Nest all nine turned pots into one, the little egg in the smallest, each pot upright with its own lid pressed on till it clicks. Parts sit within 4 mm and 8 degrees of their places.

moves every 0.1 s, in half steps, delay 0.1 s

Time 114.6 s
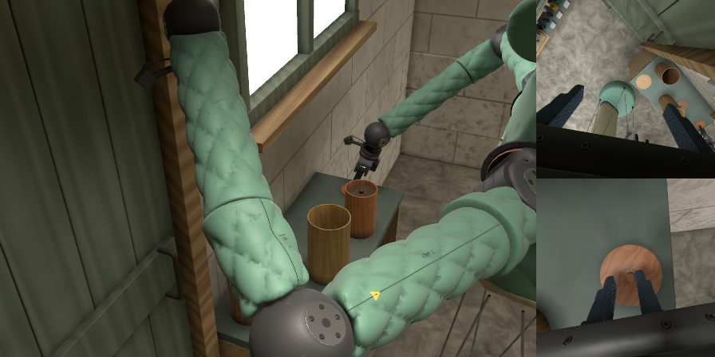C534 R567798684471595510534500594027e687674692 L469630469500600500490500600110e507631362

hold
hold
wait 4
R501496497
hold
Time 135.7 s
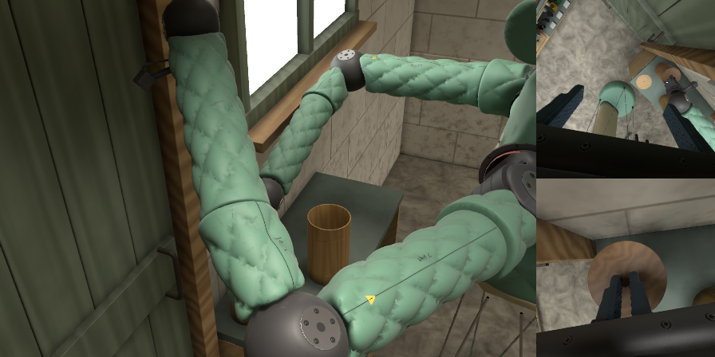C534 R476757543471595511534500594012e556670641 L469630469500600500490500600110e507631362

R503512501
hold
hold
R503498501
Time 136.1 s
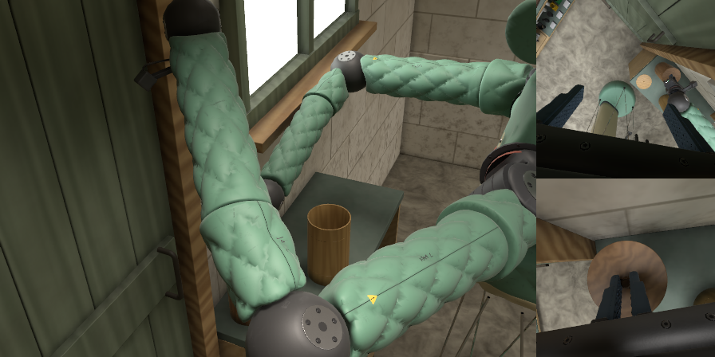C534 R476758543470595511534500594012e556671641 L469630469500600500490500600110e507631363

R503488501
R503480501
R503476501
R505482501
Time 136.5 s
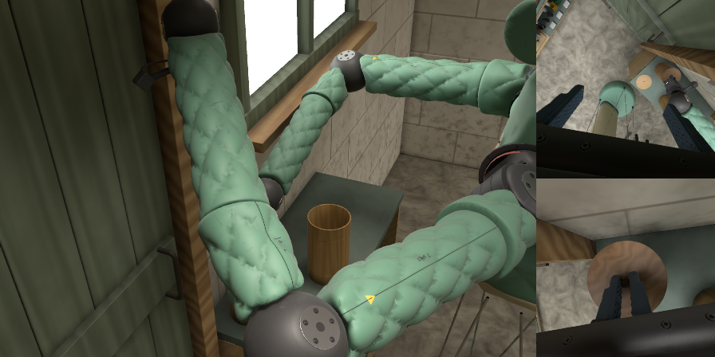C534 R475756543471595511534500594012e556670641 L469630469500600500490500600110e507631363

hold
R503496501
hold
hold
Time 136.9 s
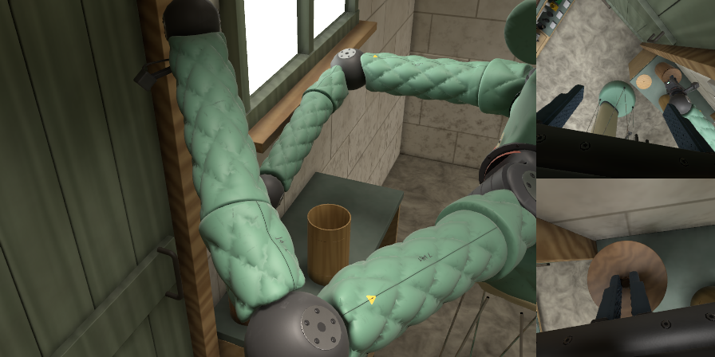C534 R476754543471595511534500594012e557669642 L469630469500600500490500600110e507631362

R503504501
R503512501e494510490
R503514501e493512488
R503512501e493512488
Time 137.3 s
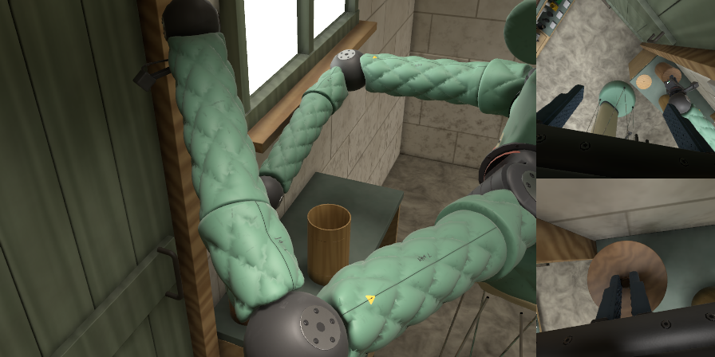C534 R476756543471595511534500594012e556670641 L469630469500600500490500600110e507631362

R504516500
R503516501
R503518501
hold
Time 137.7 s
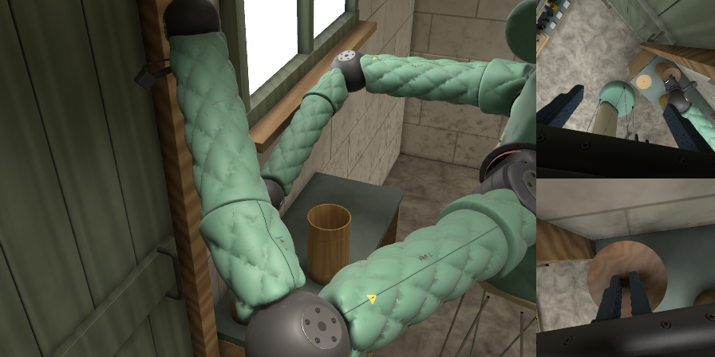C534 R476758543470595511534500594012e556671641 L469630469500600500490500600110e507631362

hold
R501504502
R503490501
R507464503
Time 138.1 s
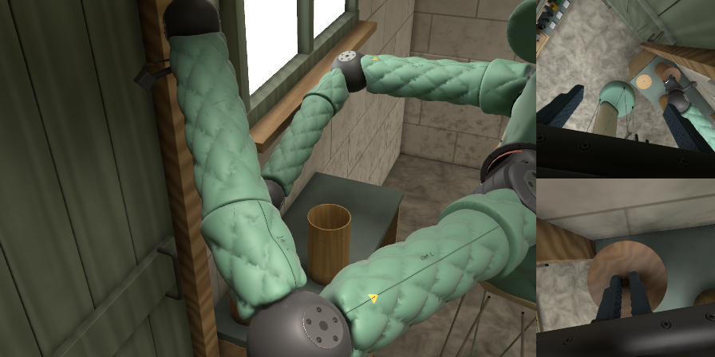C534 R476758543470595511534500594012e556671641 L469630469500600500490500600110e507631363

R512434504e502468508
R529408510e506446515
R544398516
R553396519
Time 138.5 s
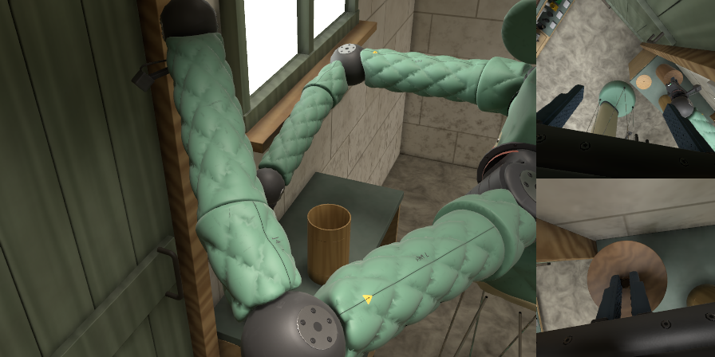C534 R478748545471595511534500594012e558664644 L469630469500600500490500600110e507631362

R554396524
R553402526e528448532
R551404528e530446531 Le494500506
R551402528e535446531
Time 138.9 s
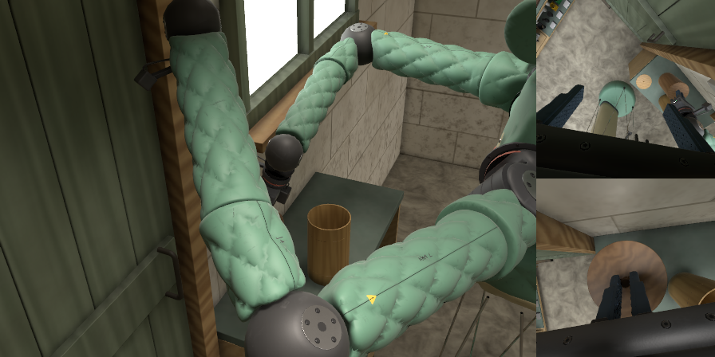C534 R489728549471595511534500594012e565653652 L469630469500600500490500600110e507630362

R555406530e539454530
R556402532e543450533
R560412539e547462535
R566426544e555468542
